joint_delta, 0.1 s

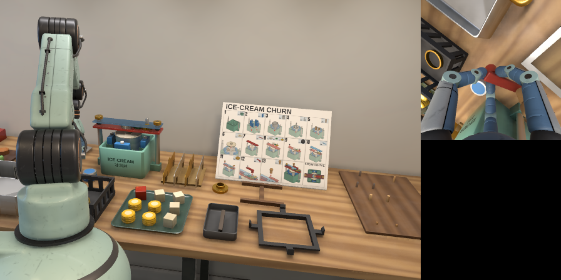R joints -13 42 85 5 62 16, 460 137 77, -31 3 -95, 94 -10 -32, 17, tips 0 -16 145, 16 8 145, -15 8 145. Torso joints 261. Base. Camera -745 -294 679, 92 -6 -39, -4 -100 5

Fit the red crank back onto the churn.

R506443505480543468485t500512494i481491489m518491489 B500500500
